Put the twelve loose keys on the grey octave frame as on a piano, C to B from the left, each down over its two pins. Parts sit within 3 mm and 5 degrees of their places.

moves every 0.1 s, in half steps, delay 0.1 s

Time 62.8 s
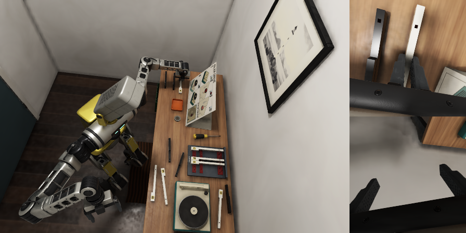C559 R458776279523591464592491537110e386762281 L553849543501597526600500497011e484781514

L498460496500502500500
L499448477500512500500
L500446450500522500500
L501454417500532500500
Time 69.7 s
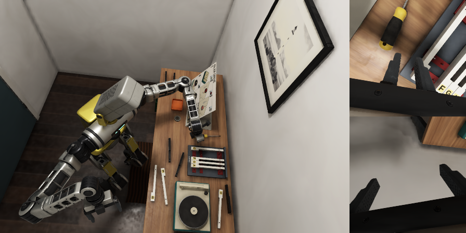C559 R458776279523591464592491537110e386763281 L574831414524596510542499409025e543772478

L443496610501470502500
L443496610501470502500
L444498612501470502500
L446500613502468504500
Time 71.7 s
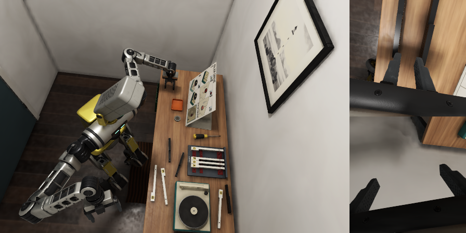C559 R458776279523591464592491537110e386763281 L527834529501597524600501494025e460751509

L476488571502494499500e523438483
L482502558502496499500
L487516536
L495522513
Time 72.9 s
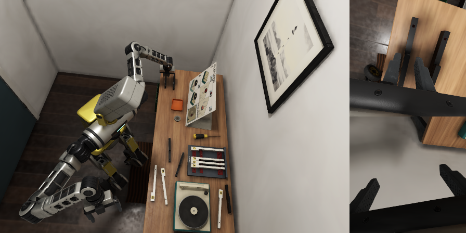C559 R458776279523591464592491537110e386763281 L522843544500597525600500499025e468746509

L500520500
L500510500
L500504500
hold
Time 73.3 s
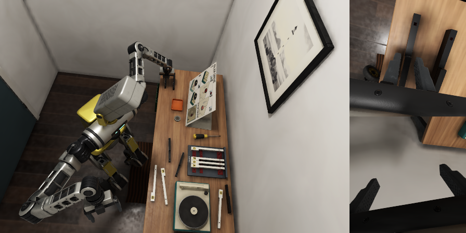C559 R458776279523591464592491537110e386763281 L522846544500597526600500499025e470747510

L500500500500500500475
hold
hold
hold
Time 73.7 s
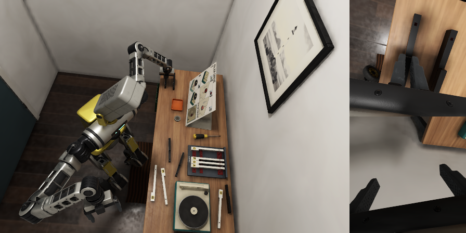C559 R458776279523591464592491537110e386763281 L522846544500597526600500499010e470747510

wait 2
L500482500
L502462495
L506452473500502500500
L512454447
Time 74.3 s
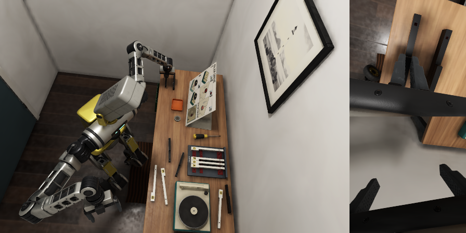C559 R458776279523591464592491537110e386763281 L523839541500597526600500498010e468743508

L521466417500504500500e498470486
L527480392498504501500e510476489
L530488382498504501500e523480492
L530490382498504501500e530486498
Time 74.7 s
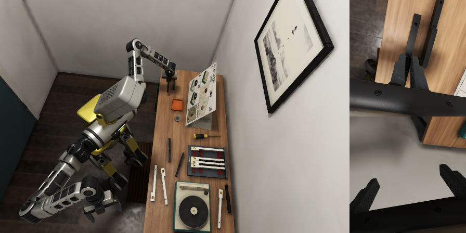C559 R458776279523591464592491537110e386763281 L529833516501597526600500495010e470737505

L528486383498506501500e535492500
L528482383498506501500e542498501
L530482382496506502500e552508504
L530480384497508503500e561514506
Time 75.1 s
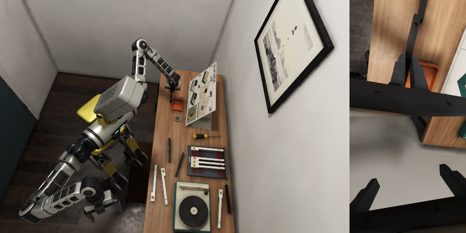C559 R458776279523591464592491537110e386763281 L535829493501597525600501491010e480736505

L530480384499514503500e572524506
L532482383498518501500
L532484383498520501500
L533484385501524502500
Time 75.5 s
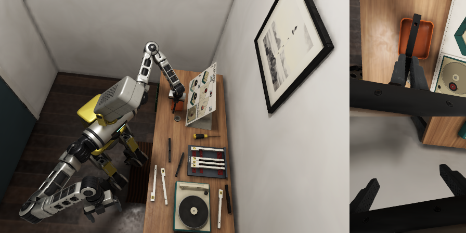C559 R458776279523591464592491537110e386763281 L542825468503597524598502479010e498743506

L535488385500530500500
L537492386500534500500
L537494390500536500500
L537496395497536499500e599638431
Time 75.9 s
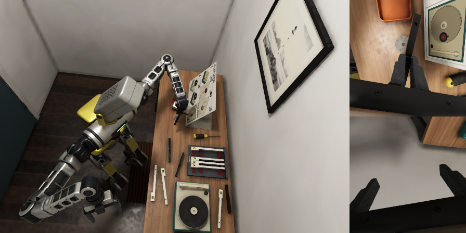C559 R458776279523591464592491537110e386763281 L551823440509597523588503452010e524768499

L539496394499538498500e586614412
L543496388499542498500e578576398
L549500387499546498500e565532400
L552500390499546498500e554498409
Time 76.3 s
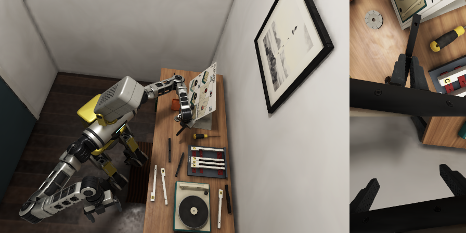C559 R458776279523591464592491537110e386763281 L559822418515597519571503429010e541785478

L557500395497546497500e543478423
L562500397497546497500e535470426
L571502402497546499500e528482424
L578502407497546499500
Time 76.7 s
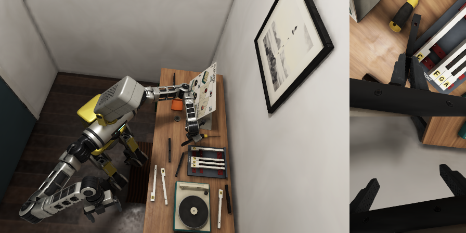C559 R458776279523591464592491537110e386763281 L573822395522597512542502409010e550781459

L584506413497546497500
L589508420497544497500
L589512429497540499500
L583518440497536499500
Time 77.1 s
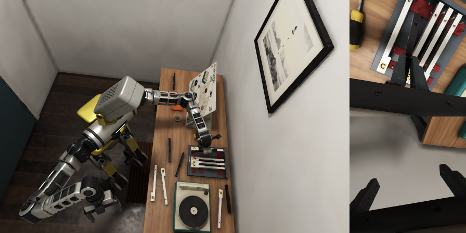C559 R458776279523591464592491537110e386763281 L594824376524597502507501400010e553780442

L565526459497528497500
L546534476498518496500
L528536488499508498500
L512532497
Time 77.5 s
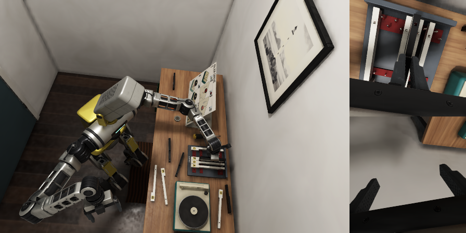C559 R458776279523591464592491537110e386763281 L603829371525597499496500400010e552782433

L501520502
hold
hold
hold
L500504500500502500500
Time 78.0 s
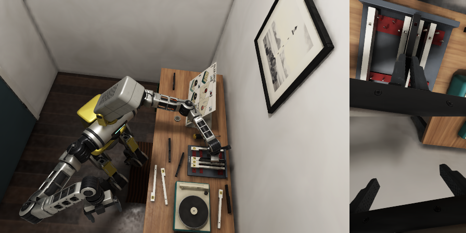C559 R458776279523591464592491537110e386763281 L603832371525597499496500400010e552783433

L500508500
L500512500
L500512500
L500514500
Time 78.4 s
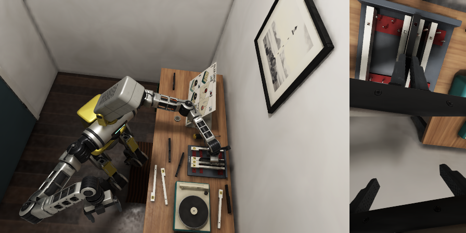C559 R458776279523591464592491537110e386763281 L603834371525597499495500400010e552784433

L500518500
L500522500
L500522500
L500516500
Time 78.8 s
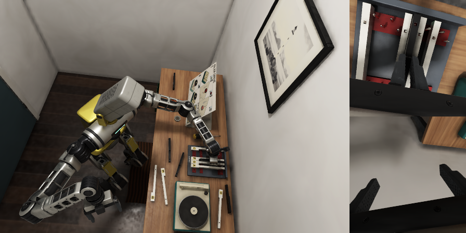C559 R458776279523591464592491537110e386763281 L603839371525597499495500400010e552786433

L500510500
L500506500
hold
hold
L500504500500500500510
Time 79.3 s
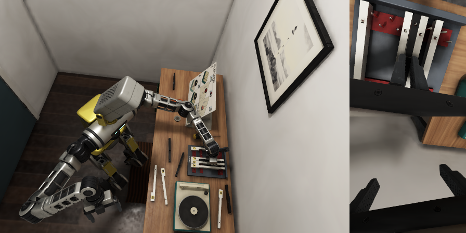C559 R458776279523591464592491537110e386763281 L603840371526597498495500400010e551786433

L500504500500500500505
hold
hold
L500490500
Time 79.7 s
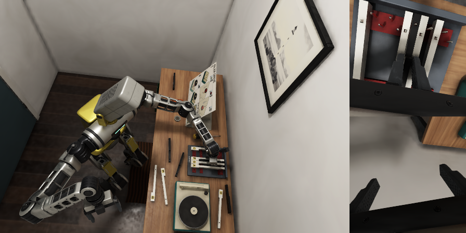C559 R458776279523591464592491537110e386763281 L603840371526597498495500400015e551786433

L499472503
L489460516500494500500
L471460539500484500500
L454466566500474500510
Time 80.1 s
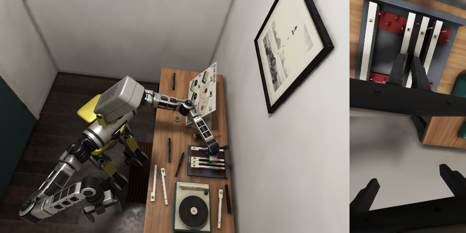C559 R458776279523591464592491537110e386763281 L600833375526597500501500400015e552784439

L442476586501468502500
L436486598501466502500
L433490601501464502500
L434492603501464502500
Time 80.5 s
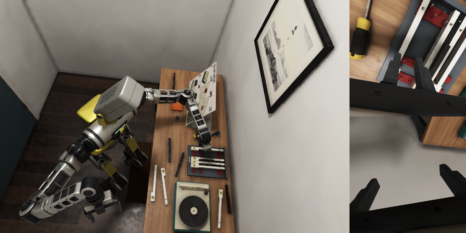C559 R458776279523591464592491537110e386763281 L586829395525597506526500403025e550783460

L438492603501468502500
L441492606501470502500
L442492608501470502500
L445492609501470502500
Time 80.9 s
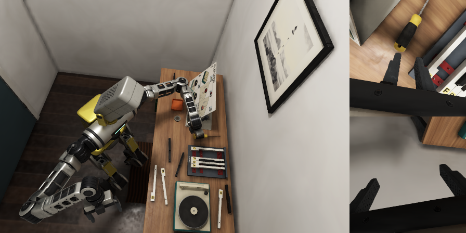C559 R458776279523591464592491537110e386763281 L573827418523597512548499412025e540779481

L448494610501470502500
L451494613501470502500
L454496614501472502500
L458498614500472500500
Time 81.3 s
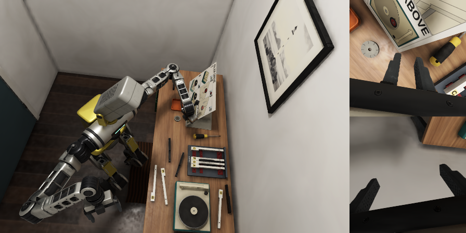C559 R458776279523591464592491537110e386763281 L562825443520597517566500425025e522770500

L463498614500472500500e393456560
L465500615501472502500
L470504616501472502500
L475506618501472502500
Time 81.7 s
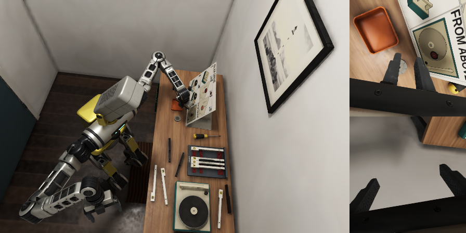C559 R458776279523591464592491537110e386763281 L553826472515597521582500443025e498760511

L479508618500470500500e412476514
L479508618502470499500e423484507
L481508617502470499500e435486502
L481508617500472500500e447492499
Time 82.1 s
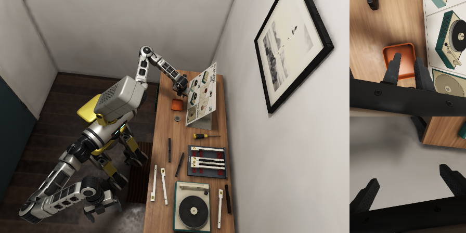C559 R458776279523591464592491537110e386763281 L549827495510597524592500461025e481756513

L482508619500472500500e456496499
L479506618501472502500e467498499
L477502617501474502500e473498499
L474500610502476499500e478502499
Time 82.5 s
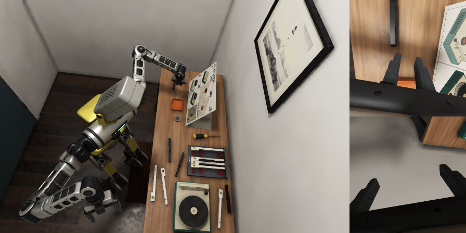C559 R458776279523591464592491537110e386763281 L545829521504597525598500481025e473755512

L474502601502478499500e485506500
L477510582500482500500e492510501
L482522560500488500500
L488528538502494499500
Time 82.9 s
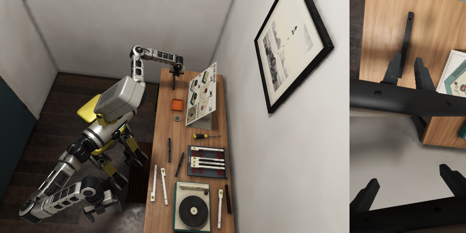C559 R458776279523591464592491537110e386763281 L539831540501597525600500495025e471757513

L496526515
L501518502
L502508499501498502500
hold
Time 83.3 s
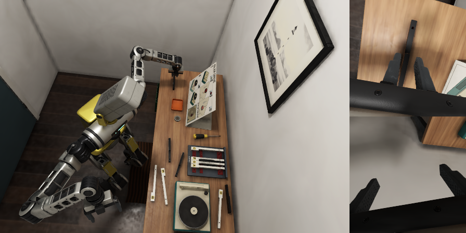C559 R458776279523591464592491537110e386763281 L539835542501597526600500496025e472758513

L499498498500500500500
hold
hold
L500516500
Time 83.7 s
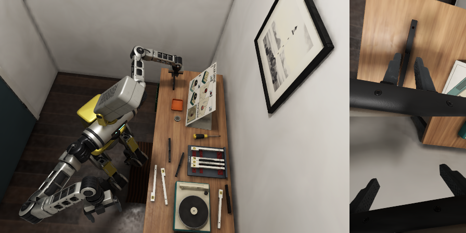C559 R458776279523591464592491537110e386763281 L539835542501597526600500496025e472758513

L500530500
L502538499
L502538499
L500530500e503518503
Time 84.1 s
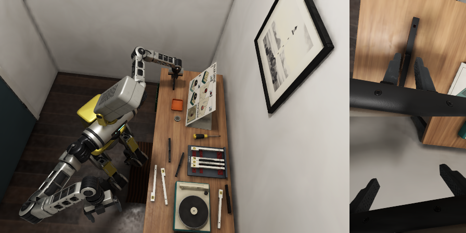C559 R458776279523591464592491537110e386763281 L539843541501597526600500496025e474761513

L500520500e501514502
L500510500
L500504500
hold
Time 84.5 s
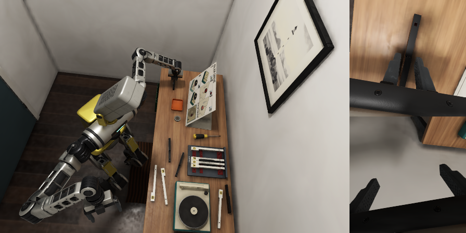C559 R458776279523591464592491537110e386763281 L539846541501597526600500496025e474762514

L500500500500500500475
hold
hold
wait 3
L500482500
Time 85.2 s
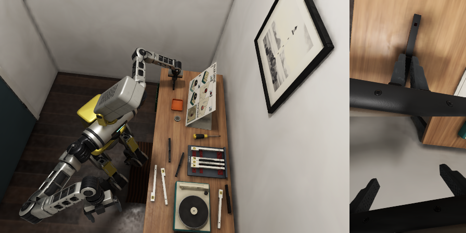C559 R458776279523591464592491537110e386763281 L539846541501597526600500496010e474762514

L500462496500502500500
L505452476500506500500
L511450450500510500500
L519458418500516500500e494482496
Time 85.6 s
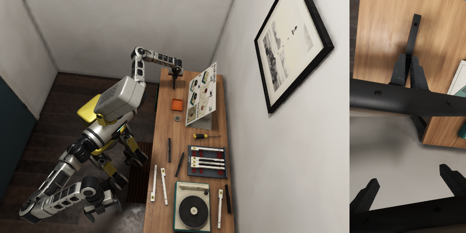C559 R458776279523591464592491537110e386763281 L540838538502597526600500493010e472758513

L522470395498520501500e504490498
L520478385498522501500e513492499
L519482383498522501500e520492500
L516482382498522501500e529496501
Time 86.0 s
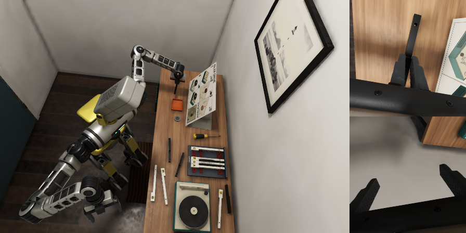C559 R458776279523591464592491537110e386763281 L544831514505597525597500478010e474756512

L514480381498520501500e538502501
L509478380498520501500e546504500
L509476380500520500500e558508499
L508476383500520500500e572516495
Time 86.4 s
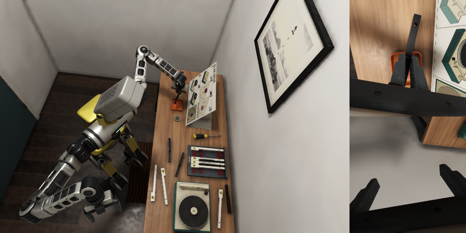C559 R458776279523591464592491537110e386763281 L547826488509597524593500462010e484756512

L508478383498520501500e585524489
L510478382498522501500e597528482
L512478381500522500500e610538472
L516482382500524500500
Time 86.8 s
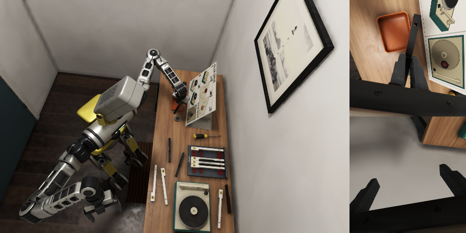C559 R458776279523591464592491537110e386763281 L549821462513597522585501448010e506763509

L521486382500526500500
L525490382500526500500
L532492383498528501500
L537496386498530501500
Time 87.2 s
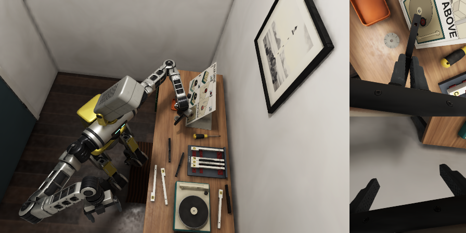C559 R458776279523591464592491537110e386763281 L554818436517597519573501432010e531773492

L542500386499532498500
L549504387499534498500
L555506391499534498500e550512404
L562508397499536498500e539496413
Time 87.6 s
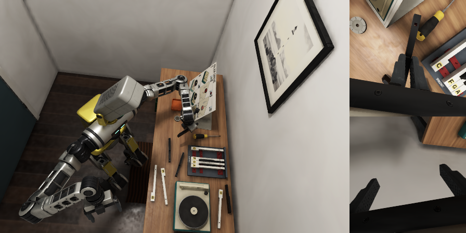C559 R458776279523591464592491537110e386763281 L564818411520597515555501416010e546780470

L568508401499536498500e531496415
L571508404497536499500
L575510406497538499500
L580512408499538498500
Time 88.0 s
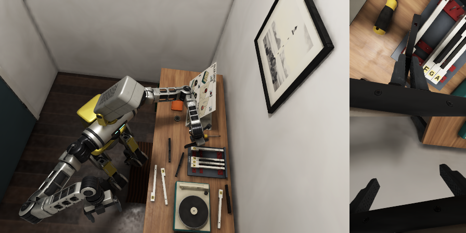C559 R458776279523591464592491537110e386763281 L579820388523597508530501405010e552780451

L582514412499536498500
L578516423498532496500
L570520435497528497500
L554530453497522499500
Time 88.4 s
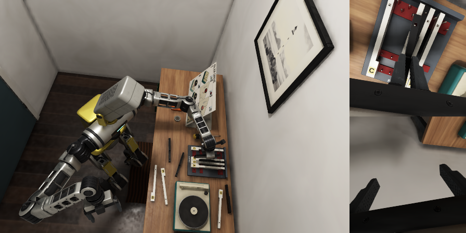C559 R458776279523591464592491537110e386763281 L596823370525597502505501400010e552779432

L537536471499514498500
L520534487
L508526499499502498500
L503514501
